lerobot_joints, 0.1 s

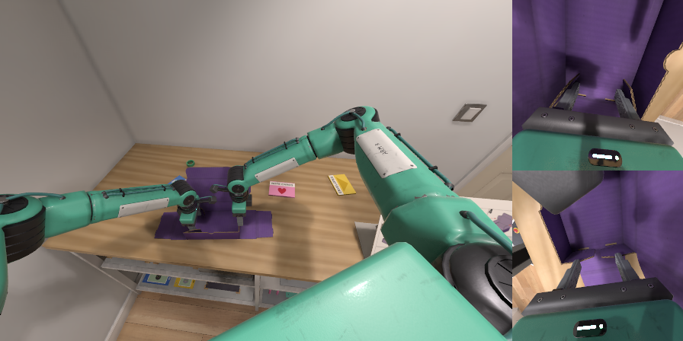R joints 84 31 -118 97 79 -59 3, 546 -143 74, 1 1 -100, 93 -38 0, 67. L joints 80 11 -120 74 85 -54 -45, 615 31 26, 6 -2 -100, -92 39 -7, 68. Torso joints 806. Base. Head -23 45. Camera 124 -31 750, 65 -28 -70, -39 -92 0
{"right_j1.pos": 83.9, "right_j2.pos": 30.9, "right_j3.pos": -117.8, "right_j4.pos": 97.4, "right_j5.pos": 79.3, "right_j6.pos": -59.4, "right_j7.pos": 2.8, "right_grip.pos": 61, "left_j1.pos": 79.8, "left_j2.pos": 11.2, "left_j3.pos": -119.7, "left_j4.pos": 74.1, "left_j5.pos": 84.9, "left_j6.pos": -54.3, "left_j7.pos": -45.3, "left_grip.pos": 62, "t1.pos": 805.6, "forward.pos": 0.0, "left.pos": 0.0, "turn_left.pos": 0.0, "pan.pos": -22.9, "tilt.pos": 44.7}

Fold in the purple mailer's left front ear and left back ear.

{"right_j1.pos": 82.1, "right_j2.pos": 30.2, "right_j3.pos": -118.3, "right_j4.pos": 94.9, "right_j5.pos": 79.8, "right_j6.pos": -58.5, "right_j7.pos": 1.2, "right_grip.pos": 64, "left_j1.pos": 79.5, "left_j2.pos": 10.3, "left_j3.pos": -119.3, "left_j4.pos": 73.3, "left_j5.pos": 85.0, "left_j6.pos": -54.7, "left_j7.pos": -44.8, "left_grip.pos": 76, "t1.pos": 803.9, "forward.pos": 0.1, "left.pos": -0.1, "turn_left.pos": 0.0, "pan.pos": -22.8, "tilt.pos": 44.7}
